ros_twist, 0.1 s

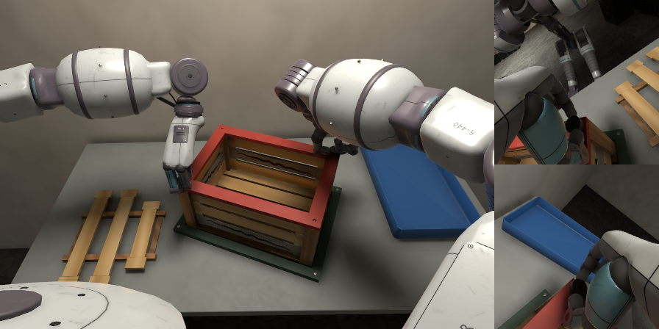R 834 -158 184, -1 0 -100, 36 -93 -1, 11, tips 26 34 133, 26 78 135, 9 54 88. L 614 173 186, 0 1 -100, 95 30 1, 10, tips 24 -35 133, 26 -77 135, 9 -54 87. Base. Camera 191 -175 764, 65 28 -71, 36 -93 -3

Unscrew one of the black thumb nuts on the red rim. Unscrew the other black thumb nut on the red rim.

right_twist: {linear: {x: 0.007, y: 0.008, z: -0.007}, angular: {x: -0.01, y: -0.01, z: 2.10}}
right_gripper: {position: 0.000}
right_thumb: {thumb_x: 0.000, thumb_y: 0.000, thumb_z: 0.000}
right_index: {index_x: 0.000, index_y: 0.000, index_z: 0.000}
right_middle: {middle_x: 0.000, middle_y: 0.003, middle_z: -0.021}
left_twist: {linear: {x: 0.014, y: 0.005, z: 0.000}, angular: {x: 0.04, y: 0.03, z: 2.02}}
left_gripper: {position: 0.000}
left_thumb: {thumb_x: 0.000, thumb_y: 0.000, thumb_z: 0.000}
left_index: {index_x: 0.000, index_y: 0.000, index_z: 0.000}
left_middle: {middle_x: 0.000, middle_y: -0.003, middle_z: -0.013}
cmd_vel: {linear: {x: 0.000, y: 0.000}, angular: {z: 0.00}}
